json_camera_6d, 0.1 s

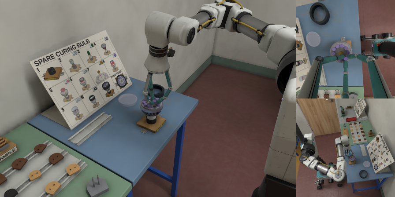R 23 7 878, -4 76 65, 35 62 -70, 12, tips 0 -12 199, 11 6 199, -10 6 199. Base. Camera 644, 0 -82 -57
{"arm": {"position": [0.023, 0.007, 0.878], "rotation": [0.936, -0.197, 0.292, 0.349, 0.624, -0.699], "gripper": 0.012, "thumb": [0.000, -0.012, 0.199], "index": [0.011, 0.006, 0.199], "middle": [-0.010, 0.006, 0.199]}, "base": [0.000, 0.000, 0.000]}

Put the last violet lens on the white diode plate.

{"arm": {"position": [0.023, 0.012, 0.877], "rotation": [0.935, -0.198, 0.293, 0.351, 0.619, -0.703], "gripper": 0.000, "thumb": [0.000, -0.010, 0.199], "index": [0.008, 0.003, 0.198], "middle": [-0.006, 0.004, 0.198]}, "base": [0.000, 0.000, 0.000]}
